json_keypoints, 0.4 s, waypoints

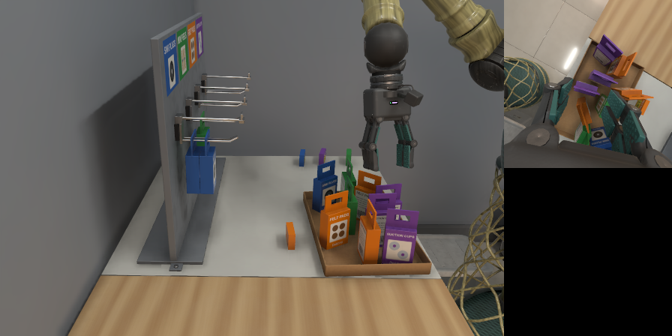R 693 -82 169, 10 24 -97, 92 -39 0, 62. Camera 1418 489 522, -52 -76 -38, -83 56 -1
{"arm": {"points": [681.7, -110.2, 285.3, 655.6, -65.8, 169.5, 730.8, -97.9, 169.1]}}

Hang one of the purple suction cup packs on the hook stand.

{"arm": {"points": [679.1, -112.2, 228.6, 653.8, -67.8, 112.7, 728.9, -99.8, 112.8]}}
